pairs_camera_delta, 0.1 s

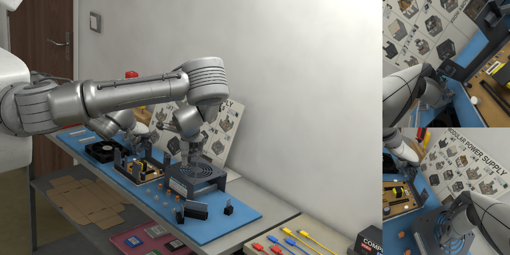R -12 118 1735, -9 91 41, 32 -36 88, 9, tips 17 33 123, 18 69 123, 7 47 80, -11 43 71. L -206 88 1962, -26 75 61, -75 24 -62, 0, tips 17 -42 135, 18 -60 136, 7 -47 74, -11 -44 66. Base. Camera 922, 9 -91 -41

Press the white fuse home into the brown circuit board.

R: position x=+0 y=+0 z=+0 grip=-1 thumb thumb_x=+0 thumb_y=+0 thumb_z=+0 index index_x=+0 index_y=-1 index_z=+1 middle middle_x=+0 middle_y=+0 middle_z=+0 ring ring_x=+0 ring_y=+0 ring_z=+0 | L: position x=+0 y=+0 z=-1 rotation rx=-0.1 ry=+0.1 rz=+0.0 thumb thumb_x=+1 thumb_y=-13 thumb_z=-4 index index_x=+2 index_y=+14 index_z=-5 middle middle_x=+0 middle_y=+0 middle_z=-3 ring ring_x=+0 ring_y=-1 ring_z=-3 | base forward=+0 left=+0 turn_left=+0.0
